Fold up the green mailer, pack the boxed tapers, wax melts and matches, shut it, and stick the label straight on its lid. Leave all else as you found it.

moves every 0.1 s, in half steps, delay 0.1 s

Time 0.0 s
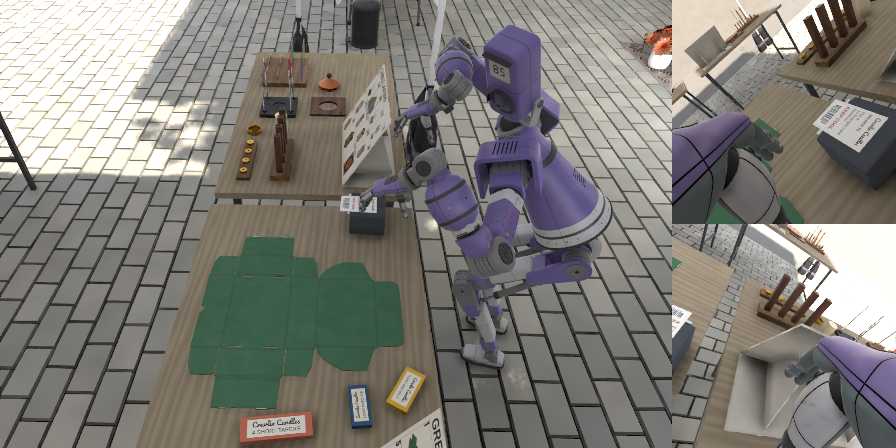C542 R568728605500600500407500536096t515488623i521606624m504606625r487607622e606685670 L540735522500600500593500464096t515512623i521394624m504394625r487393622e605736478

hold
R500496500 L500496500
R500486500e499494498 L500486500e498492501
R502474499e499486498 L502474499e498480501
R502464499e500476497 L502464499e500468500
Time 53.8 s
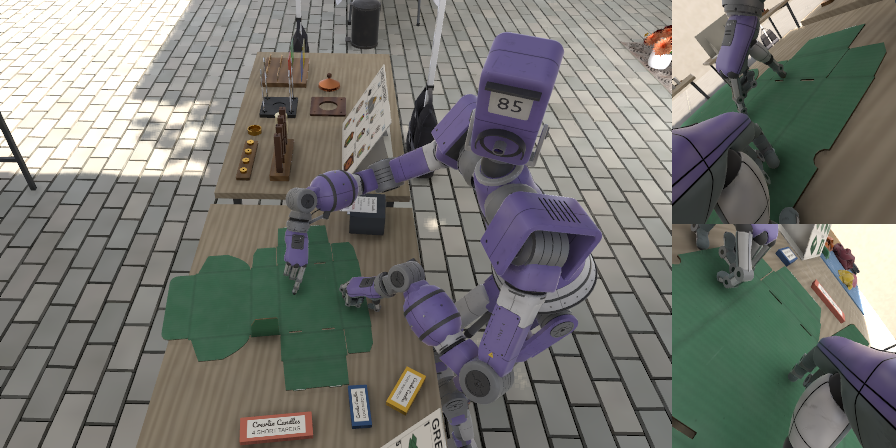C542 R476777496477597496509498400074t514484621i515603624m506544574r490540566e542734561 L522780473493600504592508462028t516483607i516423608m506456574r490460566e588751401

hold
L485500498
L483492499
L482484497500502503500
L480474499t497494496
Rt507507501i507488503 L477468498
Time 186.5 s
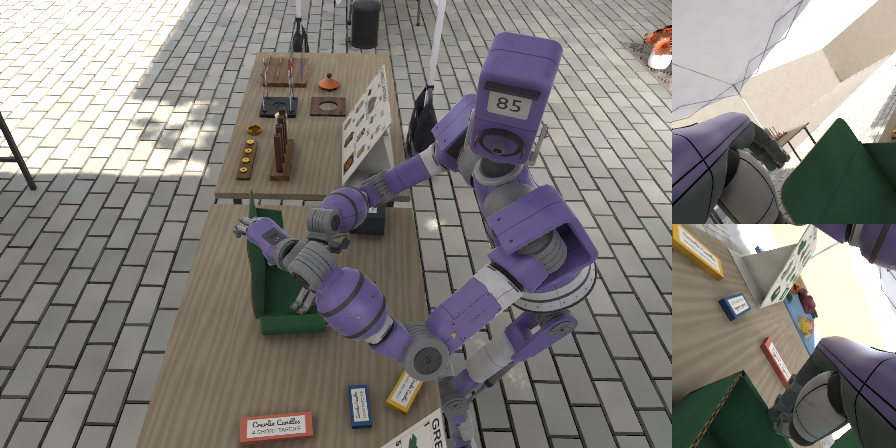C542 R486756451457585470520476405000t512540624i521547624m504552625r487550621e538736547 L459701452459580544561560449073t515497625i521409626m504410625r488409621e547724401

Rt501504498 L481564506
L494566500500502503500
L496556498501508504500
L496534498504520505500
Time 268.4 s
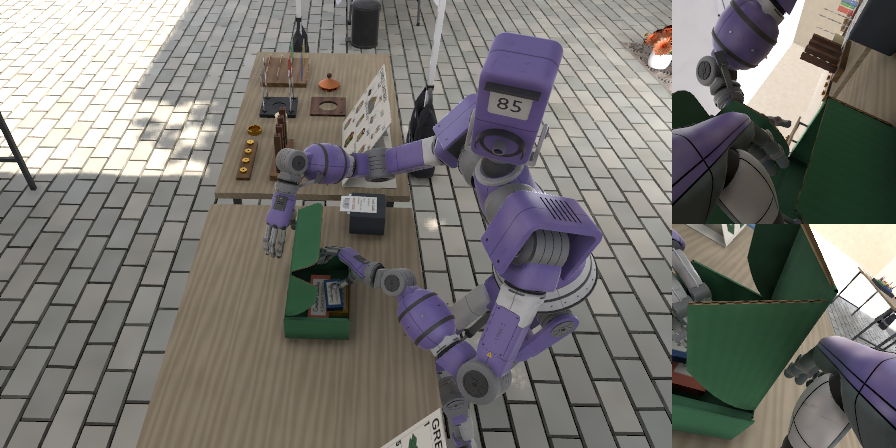C542 R470752508500600500468500405096t515488623i521605625m504606625r488606622e538725562 L502759485429570511538551423057t515489624i521417626m504417625r487417622e588750400

R473500497 L472500495 B487500500
R472498495 L472500495 B486500500
R471500494 L471500494 B485500500
R471500494 L472500495 B485500500
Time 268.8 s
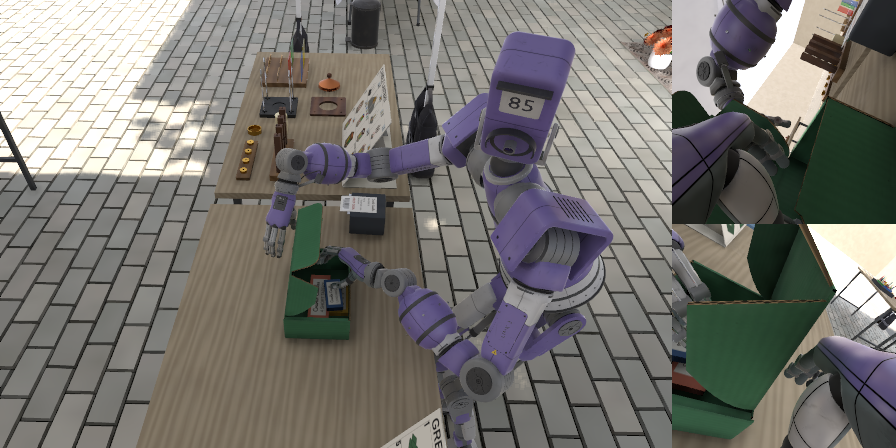C542 R470752508500600500468500405096t515488623i521605625m504606625r488606622e540723559 L502759484429570511538551423057t515489624i521417626m504417625r487417622e589748401

R472500495 L470498497 B485500500
R470500497 L472500495 B486500500
R473500497 L475500495 B487500500
R478500496 L478500496 B489500499
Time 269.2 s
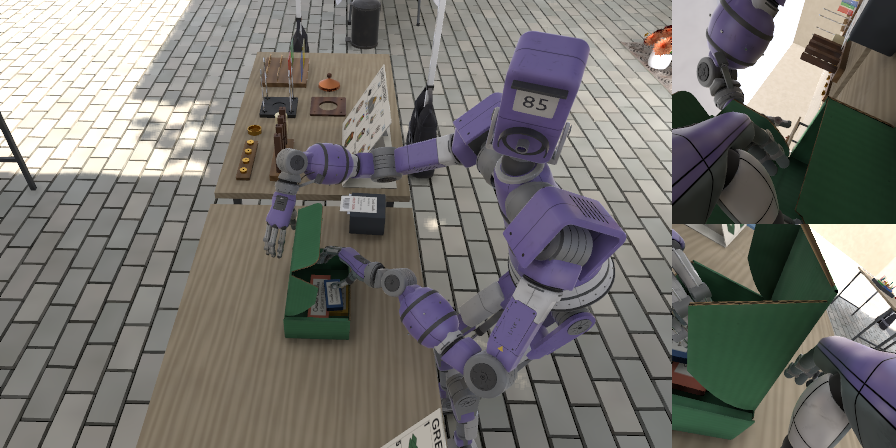C542 R470752508500600500468500405096t515488623i521605625m504606625r488606622e542720555 L502759484429570511538551423057t515489624i521417626m504417625r487417622e591746402

R483500496 L482500497 B491500499
R485500498 L485502498 B493500500
L490500498 B496500501
R496500498
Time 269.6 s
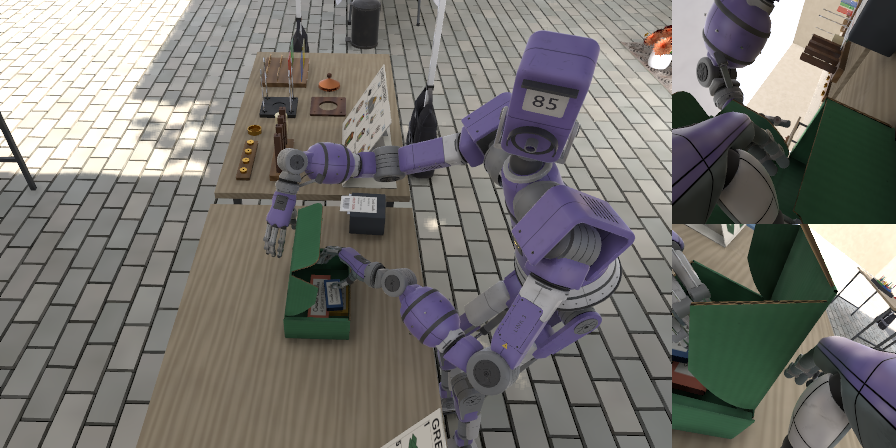C542 R471752508500600500468500405096t515488623i521605625m504606625r488606622e543718553 L502759484429570512538551423057t515489624i521417626m504417625r487417622e592745402

hold
hold
hold
hold
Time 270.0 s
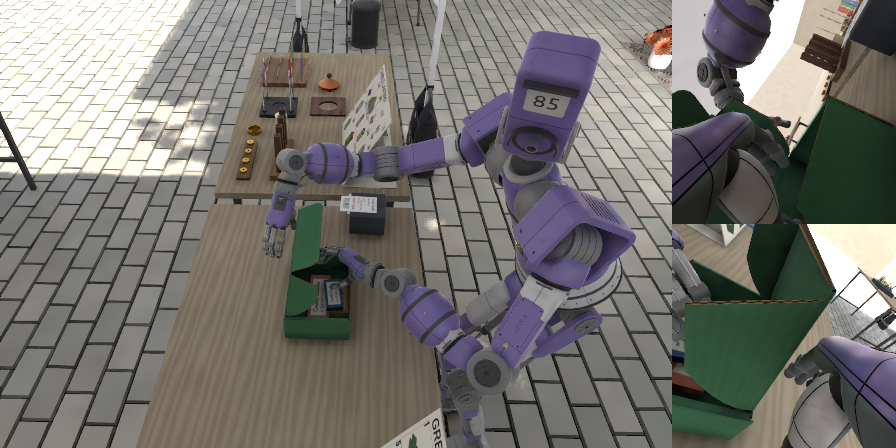C542 R470752508500600500468500405096t515488623i521605625m504606625r488606622e543718553 L502759484429570512538551423057t515489624i521417626m504417625r487417622e592745402

hold
hold
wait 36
R509476492499506493500 L506470500
R518454484501512486500 L513440499
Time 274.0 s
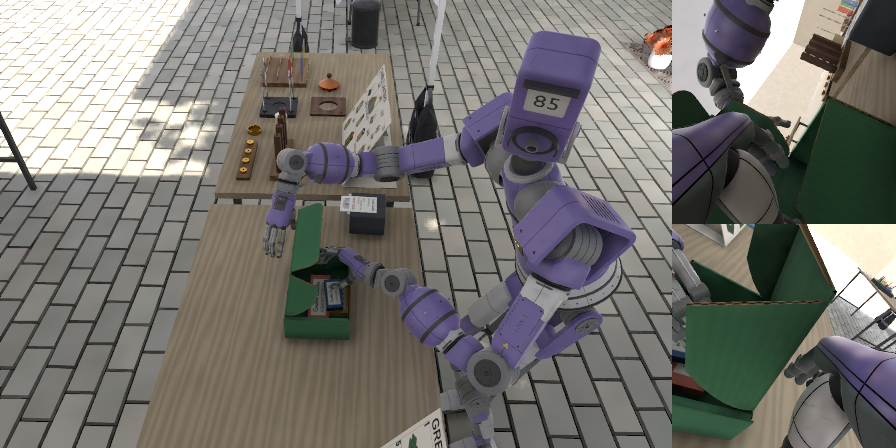C542 R471750507502600500466501406096t515488623i521605625m504606625r488606622e543718553 L502757484429570512538551423057t515489624i521417626m504417625r487417622e591745402

R525454486501514483500 L529426493501502492500
R529472491500514484500 L542424487500504482500
R519488497499508490500 L540418489500506479500
L536410493501506480500
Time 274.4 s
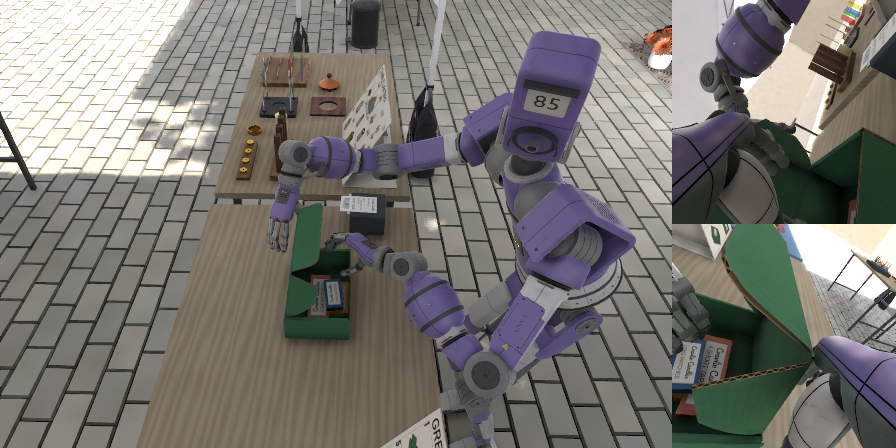C542 R477743505513599500458505409096t515488623i521605625m504606625r488606622e543717554 L511738482439578514542547422057t515489624i521417626m504417625r487417622e585737395

R500500500 L524410495501504480500
L512408495500504482500
L502410496500504482500
L492420494501504480500
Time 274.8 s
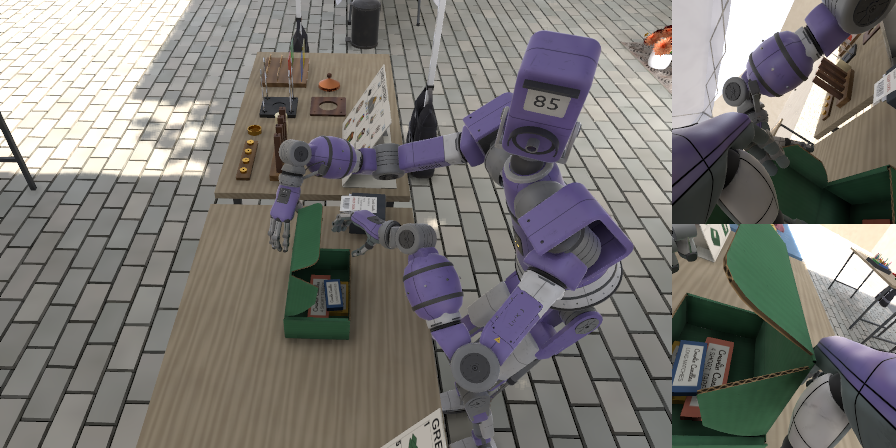C542 R477743505513599500458505409096t515488623i521605625m504606625r488606622e542717554 L514721481449584515545542421057t515489624i521417626m504417625r487417622e573725393

L478434490501504480500
L464448486500506479500
L449468481500506479500
L443486478501504480500
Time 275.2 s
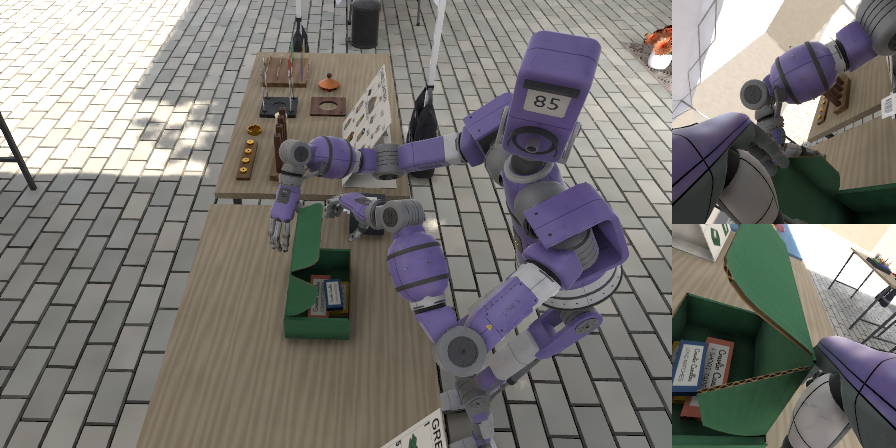C542 R477743505513599500458505409096t515488623i521605625m504606625r488606622e542717554 L507710479463591517548534419057t515489624i521417626m504417625r487417622e564714395

L463496485502502487500
L488500495
hold
hold
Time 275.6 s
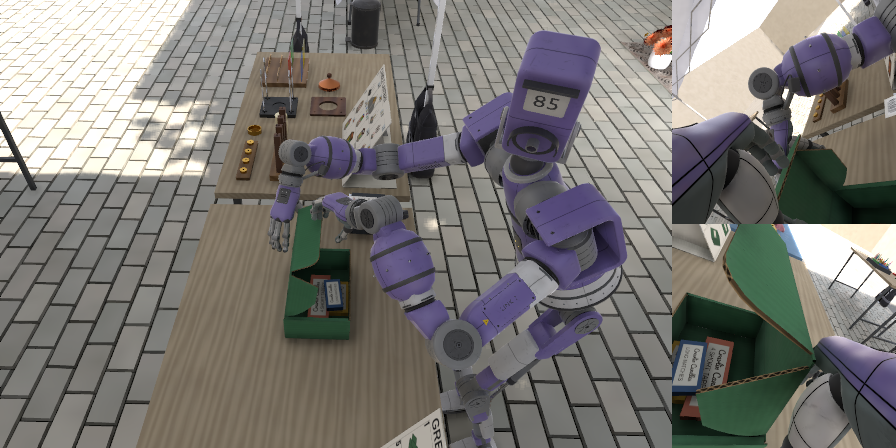C542 R477743505513599500458505409096t515488623i521605625m504606625r488606622e542717554 L503709477469593518549532419057t515489624i521417626m504417625r487417622e563712395

L500500500
hold
L499500498
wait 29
R503500500 L502516499
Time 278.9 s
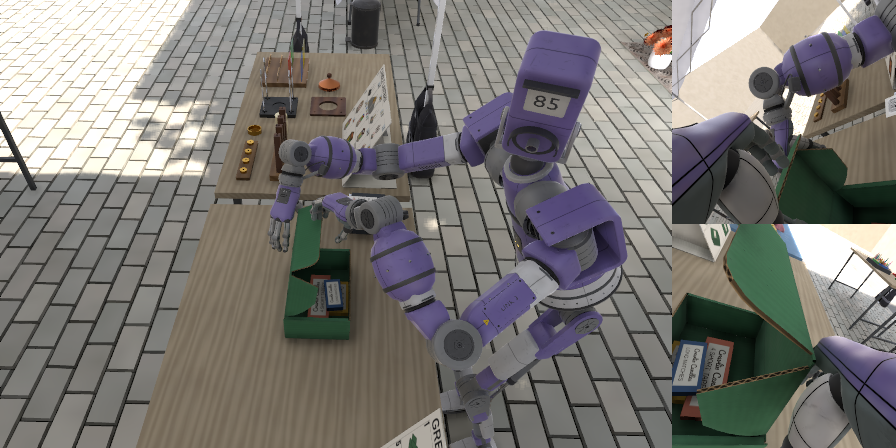C542 R477743505513599500458505409096t515488623i521605625m504606625r488606622e542717554 L503710476468593518549532419057t515489624i521417626m504417625r487417622e563712395

R507502499 L502532499498500501500
R507502499 L502532499499500508500
L503522500500500516500
R504500502 L507526499500500518500
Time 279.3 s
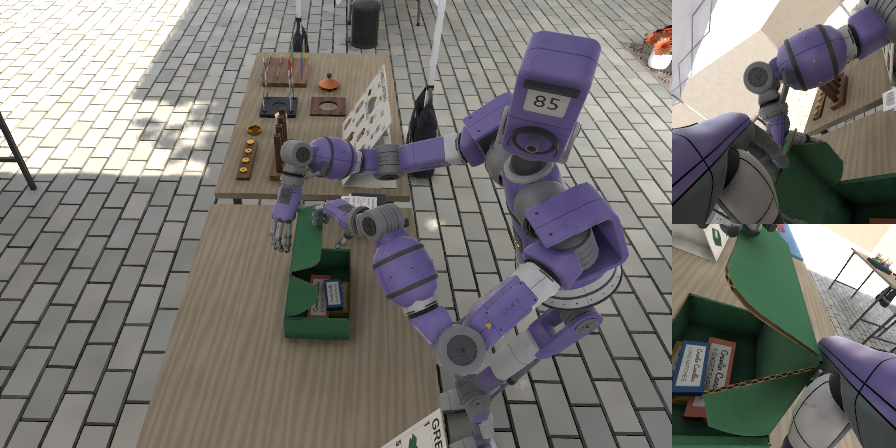C542 R478743505513599500458505409096t515488623i521605625m504606625r488606622e543717554 L503715476463591518547535419057t515489624i521417625m504417625r487417622e566716394

R506500500 L511530501500500521500
R506500500 L514534501500500527500m501501500
R506500500 L513536499501500531500
R506502500500502503500 L508536501501500531500
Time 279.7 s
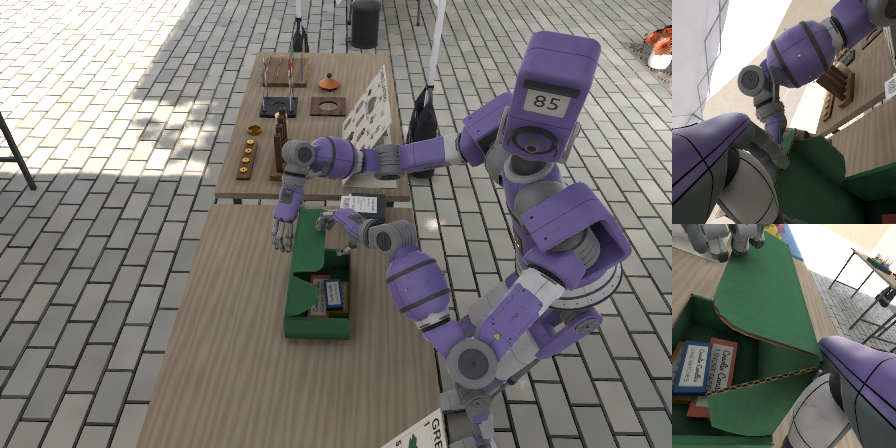C542 R479743505512599500458505409096t515488623i521605625m504606625r488606622e544718555 L505722476443580519538546419057t515489624i521418626m504416625r487417622e575725391

R504502499 L506534500501500531500i499499500
R504502499 L506534500499500533500
R504500499 L503534500499500533500
R506500500 L503536500499500533500
